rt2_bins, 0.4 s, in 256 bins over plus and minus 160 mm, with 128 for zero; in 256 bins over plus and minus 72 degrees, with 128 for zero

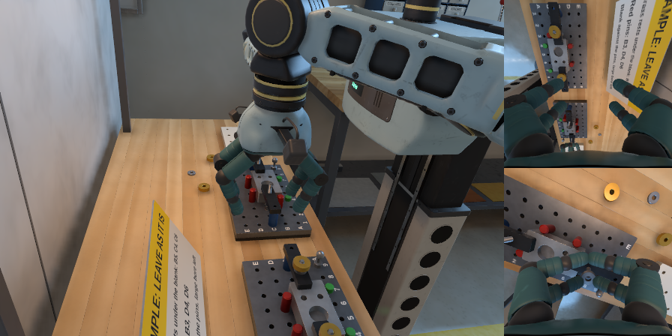R 331 -101 94, 13 6 -99, 40 -91 0, 0, tips 19 -6 109, 19 7 109, -19 14 109, -19 -14 109. L 403 300 251, 0 0 -100, 100 -1 0, 64, tips 19 40 124, 19 -39 124, -19 -40 124, -19 40 124. Base. Camera 513 667 516, -20 -84 -50, -98 18 9

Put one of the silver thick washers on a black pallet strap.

0 128 128 126 128 128 128 255 128 128 128 128 128 128 128 128 128 128 128 128 128 128 128 128 128 128 110 128 128 128 128 128 128 128 128 128 128 128 128 128 128 128
